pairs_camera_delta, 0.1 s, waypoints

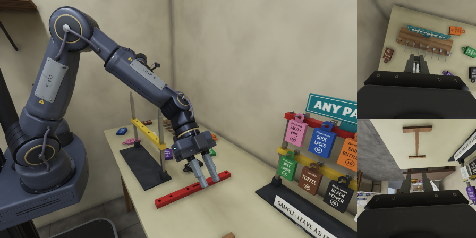R 80 158 482, 40 88 -27, 84 -23 49, 29. L -126 -154 1135, 34 69 64, 63 33 -70, 13. Base. Camera 559, -2 -92 -38

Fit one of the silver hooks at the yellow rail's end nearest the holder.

R: position x=+0 y=+0 z=+0 | L: position x=-9 y=-7 z=-58 rotation rx=+0.2 ry=+1.7 rz=-0.4 grip=-13 | base forward=-1 left=+0 turn_left=+0.0
